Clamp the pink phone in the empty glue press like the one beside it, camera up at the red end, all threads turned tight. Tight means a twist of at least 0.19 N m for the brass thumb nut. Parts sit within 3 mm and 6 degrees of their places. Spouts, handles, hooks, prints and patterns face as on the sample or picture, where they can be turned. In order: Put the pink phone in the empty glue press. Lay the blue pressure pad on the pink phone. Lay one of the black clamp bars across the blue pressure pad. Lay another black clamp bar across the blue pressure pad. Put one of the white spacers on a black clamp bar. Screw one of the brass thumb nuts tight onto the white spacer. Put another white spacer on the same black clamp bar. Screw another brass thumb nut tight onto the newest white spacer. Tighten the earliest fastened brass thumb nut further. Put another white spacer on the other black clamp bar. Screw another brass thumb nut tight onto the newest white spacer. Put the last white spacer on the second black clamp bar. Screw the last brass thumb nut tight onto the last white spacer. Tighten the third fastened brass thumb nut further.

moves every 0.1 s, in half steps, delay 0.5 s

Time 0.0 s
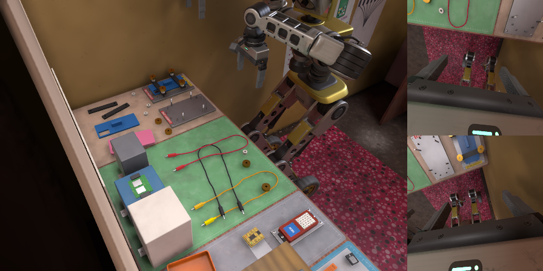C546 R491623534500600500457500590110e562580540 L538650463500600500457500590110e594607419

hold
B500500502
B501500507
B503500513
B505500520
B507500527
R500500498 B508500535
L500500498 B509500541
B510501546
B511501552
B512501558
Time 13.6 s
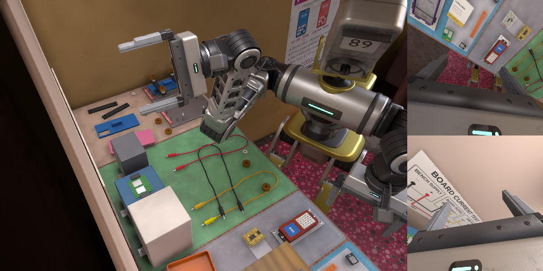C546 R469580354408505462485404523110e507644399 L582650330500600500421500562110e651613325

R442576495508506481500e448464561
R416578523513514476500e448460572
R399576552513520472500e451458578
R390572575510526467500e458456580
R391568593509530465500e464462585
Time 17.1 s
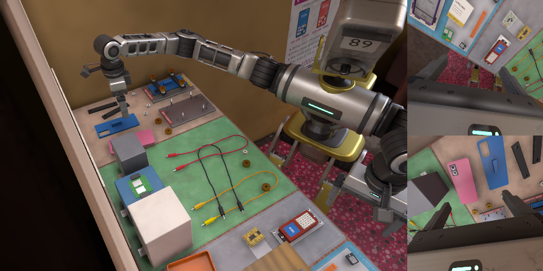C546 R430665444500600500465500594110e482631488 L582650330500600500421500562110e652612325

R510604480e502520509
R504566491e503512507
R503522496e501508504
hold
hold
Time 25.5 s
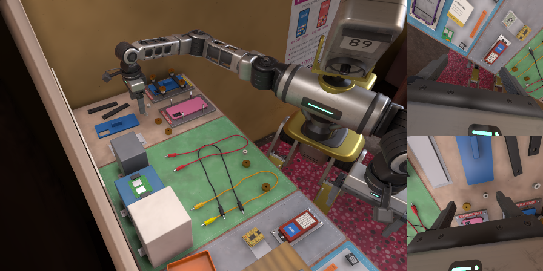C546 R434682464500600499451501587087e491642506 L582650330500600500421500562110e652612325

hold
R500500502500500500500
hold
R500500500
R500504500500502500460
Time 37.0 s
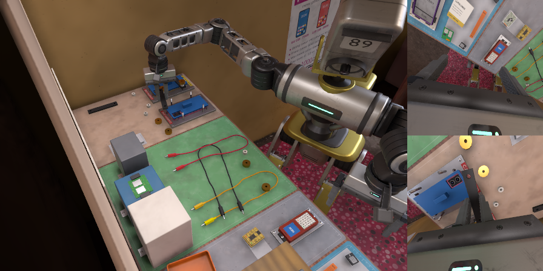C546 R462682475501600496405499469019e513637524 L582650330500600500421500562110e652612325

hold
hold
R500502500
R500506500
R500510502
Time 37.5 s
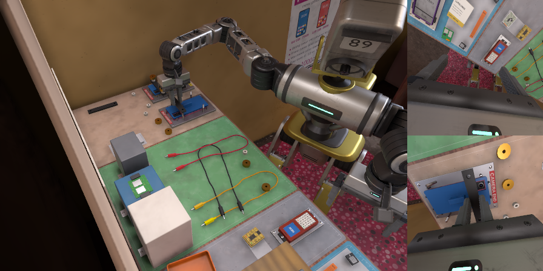C546 R472687474503600495414500449019e521638528 L582650330500600500421500562110e652613325

R500514502
R502528500
R500538500
R500532500
R500516500
R500506500
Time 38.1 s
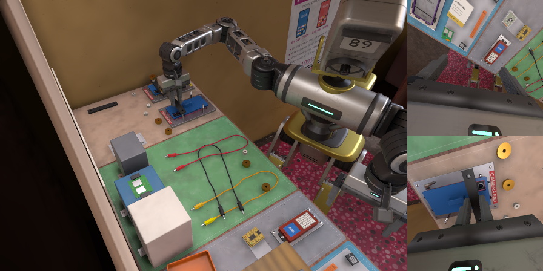C546 R472689474503600495414500449019e521638528 L582650330500600500421500562110e652613325

R500502500
hold
hold
R500500500500500500510
R500500500500500500508
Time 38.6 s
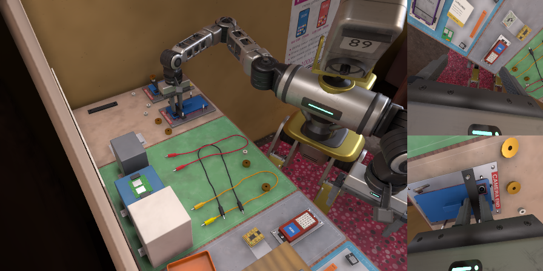C546 R472695474503600495414500449019e521638529 L582650330500600500421500562110e652613325

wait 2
R500492500
R500476500
R490458500500506502500
R471446503499518504500
R444454506497534506500e474508489
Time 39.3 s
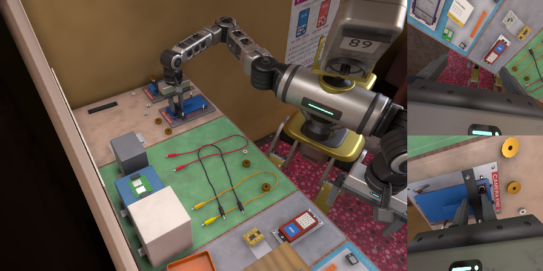C546 R472695474503600495414500449027e521638528 L582650330500600500421500562110e652613325

R415474506494550509500
R397492507492560511500
R393498508492562511500
R392498510490562510500
R392500510486562510500
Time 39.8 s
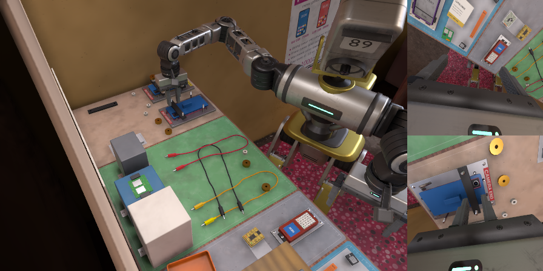C546 R466685475500600494408497461027e518638527 L582650330500600500421500562110e652612325

R390500510486562510500
R391500508484560509500
R391500508482560509500
R390500510480560508500
R392502510478560508500
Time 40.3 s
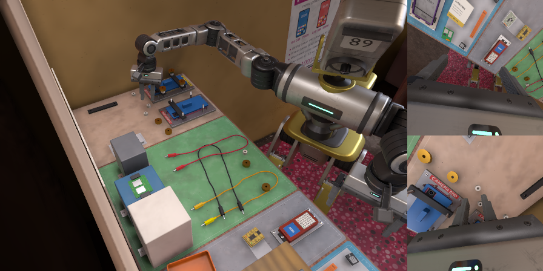C546 R438683477487598489402489516027e507639521 L582650330500600500421500562110e652612325

R392504512478560506500
R408514515478554506500
R437530519481544505500
R466530518487530504500
R486516510495514503500
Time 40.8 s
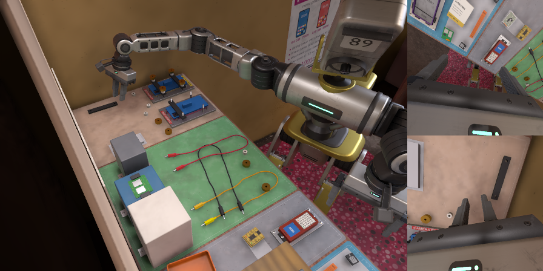C546 R410683479473595483426491567027e493641508 L582650330500600500421500562110e652612325

hold
hold
hold
R500508502500500500529
R500516500
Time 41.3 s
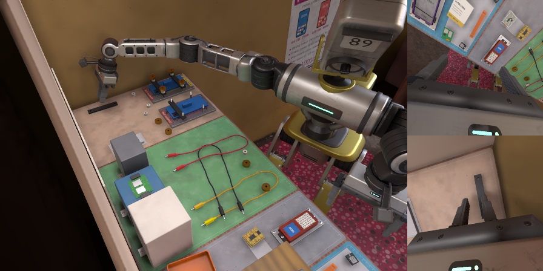C546 R395688482464591481453500588027e487643499 L582650330500600500421500562110e652612325

R500526500
R500530500
R502534500
R500534500
R500532500
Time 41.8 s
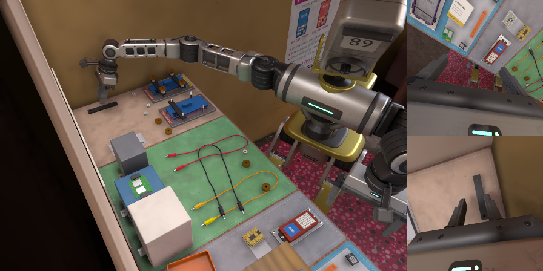C546 R395690483464591481453500588056e487643500 L582650330500600500421500562110e652612325

R500526500
R500514500
hold
hold
hold
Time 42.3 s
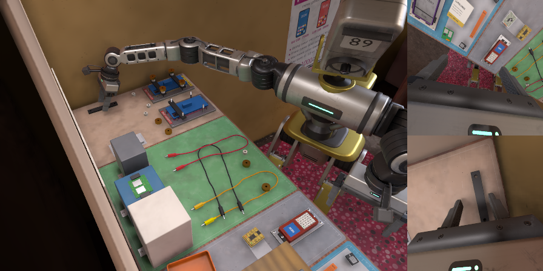C546 R395698483464591481453500588056e487644500 L582650330500600500421500562110e652612325

R500500500500500500460
R500500500500500500460
R500500500500500500460
R500500500500500500481
hold
hold
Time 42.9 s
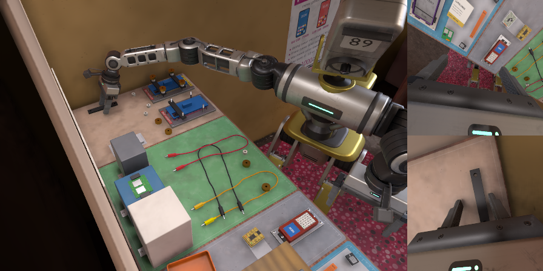C546 R395700483464591481453500588056e487644499 L582650330500600500421500562110e652612325

R500488498
R501466496500498498500
R510440492505486497500
R525418486507468495500
R551422487509456494500
R584448496509450494500
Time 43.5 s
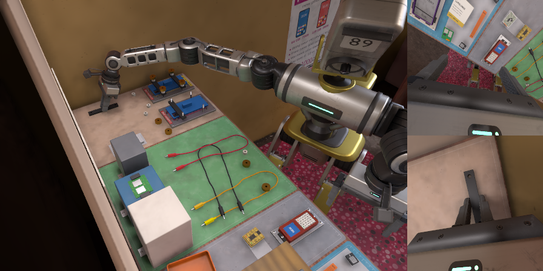C546 R395700483464591481453500588018e487644499 L582650330500600500421500562110e652612325

R607474502507450493500e557492576
R619492506505450493500e565498575
R619502506503448493500e569498566
R619504506503448493500
R621502507501448492500
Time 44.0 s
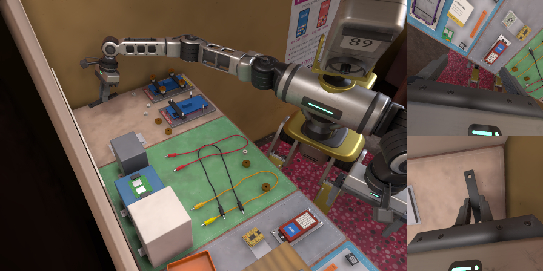C546 R401685480471593478436498577018e488642501 L582650330500600500421500562110e652612325

R621502507499448494500
R621502507497448495500
R621502507495448495500
R621502507493448495500e572510530
R619502506491448494500e572518526
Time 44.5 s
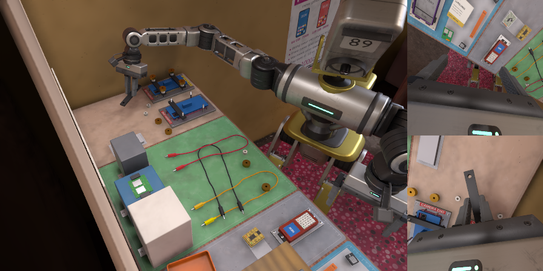C546 R430681482486596474408498540018e505640520 L582650330500600500421500562110e652612325

R619502506491448496500
R619504508488450498500
R605512506488454498500
R579524503489462496500
R549526501493474497500
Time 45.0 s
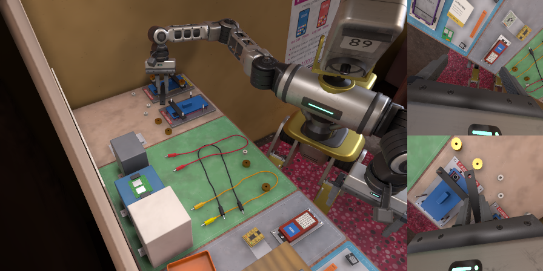C546 R465681484505595469401502489018e529642532 L582650330500600500421500562110e652613325

R520514500496488499500
hold
R500500500
hold
R500502500
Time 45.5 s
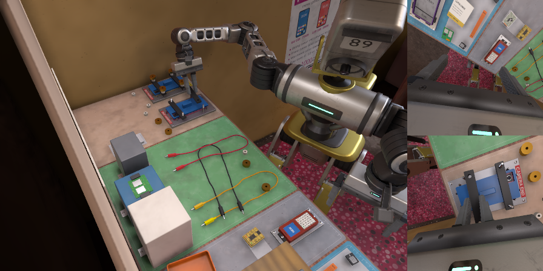C546 R489684486519592466412500453018e544646534 L582650330500600500421500562110e652613325

R500506500498502498500
R498508500
R498510502
R500520500
R500534500e502516498
R500536500
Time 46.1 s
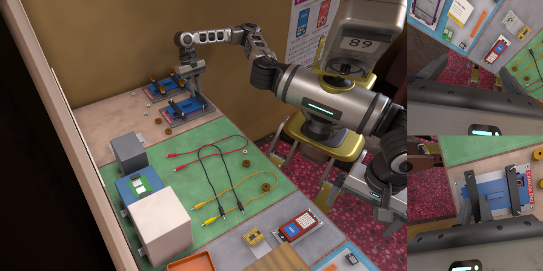C546 R492686486521591465414500449018e546647534 L582650330500600500421500562110e652613325

R500524502
R500510500
R500502500
hold
hold
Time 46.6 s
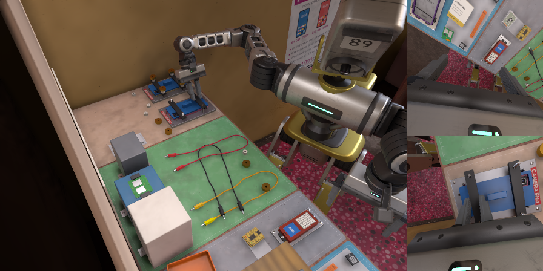C546 R492693486521591464414500449018e546649534 L582650330500600500421500562110e652612325

R500502500500500500510
R500502500500500500509
hold
hold
R500490500
R500472500
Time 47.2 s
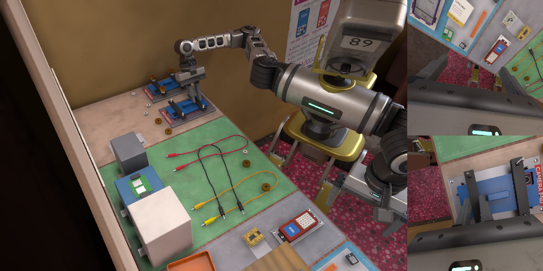C546 R492694486521591464414500449024e546650534 L582650330500600500421500562110e652612325

R487456504506502501500
R466448510514506501500
R436456516524512503500
R408476523532516504500
R391494528536518505500e409446477
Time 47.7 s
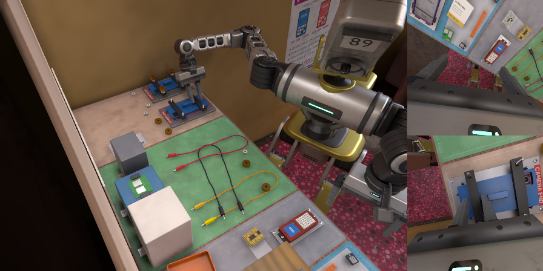C546 R492693486521591464414500449027e546649534 L582650330500600500421500562110e652612325

R387502529537520507500
R389502530537520509500
R387500529537520511500
R386502531539520511500
R386500531538520513500
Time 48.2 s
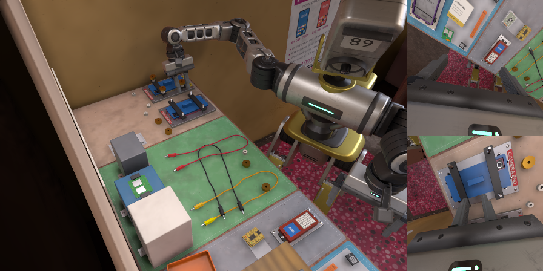C546 R473683491516597484409508460027e529638531 L582650330500600500421500562110e652612325

R386502531538520515500
R388504534537520517500
R406514535534516517500
R434528534528514515500
R464528528520508512500
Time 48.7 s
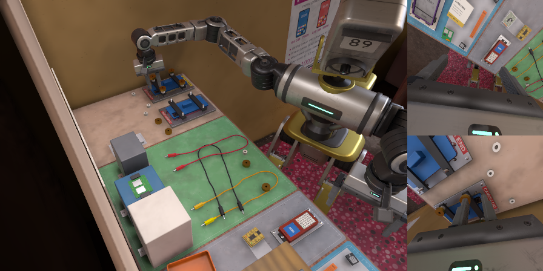C546 R443683499507599515402510481027e505635519 L582650330500600500421500562110e652612325

R485514515
hold
hold
R500500500500500500500
hold
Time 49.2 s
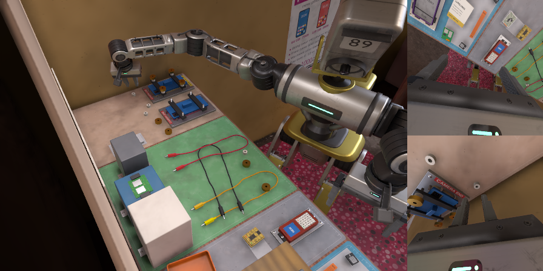C546 R423687506500592539400501496027e492640507 L582650330500600500421500562110e652612325

hold
R502528502
R502556502
R502560502
R500546500
R500524500
R500508500
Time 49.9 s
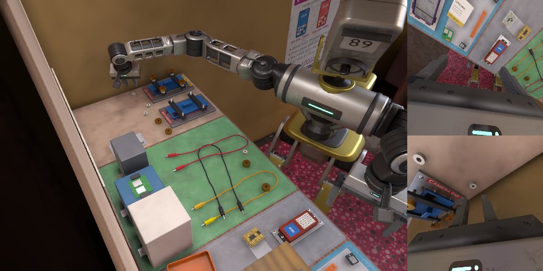C546 R422689507498591541400500496027e492640506 L582650330500600500421500562110e652612325

hold
hold
R500500500500502500473
hold
R500500500500500500500
